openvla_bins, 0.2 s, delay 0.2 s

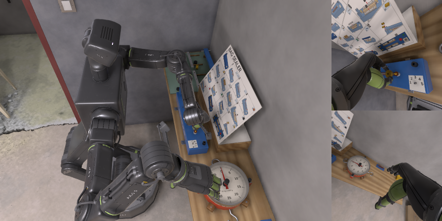R 80 212 684, -3 62 79, 100 -3 5, 96, tips 15 -12 123, 21 106 124, 4 106 125, -13 107 122, -28 104 102. L 155 79 1185, -23 46 86, -78 44 -45, 9, tips 16 -30 124, 15 -64 125, 7 -45 63, -11 -43 56, -22 -42 51. Base. Camera 1095, 3 -62 -79

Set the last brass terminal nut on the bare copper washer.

128 128 128 128 128 128 255 128 128 128 128 128 128 128 128 128 128 128 128 128 128 128 128 129 128 128 128 128 0 128 128 128 128 128 128 128 128 128 128 128 128 128 128 128 128 128 128
